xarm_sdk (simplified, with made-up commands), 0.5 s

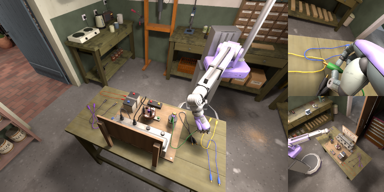R 686 -279 972, -7 5 -100, 84 54 -3, 0, tips 18 35 104, 19 59 104, 7 33 76, -8 29 69, -17 31 61. Base. Camera 1165 -588 1762, -69 -9 -72, -11 99 -2
arm.set_servo_cartesian([686.4, -279.4, 972.4, -178.4, -4.4, 122.5])
arm.set_gripper_position(0)
arm.move_thumb(18.3, 35.5, 104.1)
arm.move_index(19.0, 59.3, 103.9)
arm.move_middle(6.6, 33.5, 76.1)
arm.move_ring(-8.2, 29.2, 69.0)
arm.move_little(-16.9, 30.8, 60.8)
base.move(0.0, 0.0, 0.0)

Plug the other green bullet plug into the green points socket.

arm.set_servo_cartesian([684.6, -371.3, 1049.4, -177.5, 15.7, 122.4])
arm.set_gripper_position(5)
arm.move_thumb(18.1, 40.5, 101.0)
arm.move_index(20.0, 52.9, 99.6)
arm.move_middle(6.7, 32.7, 70.9)
arm.move_ring(-8.0, 29.1, 63.2)
arm.move_little(-16.3, 30.8, 58.0)
base.move(0.1, -0.2, 0.0)
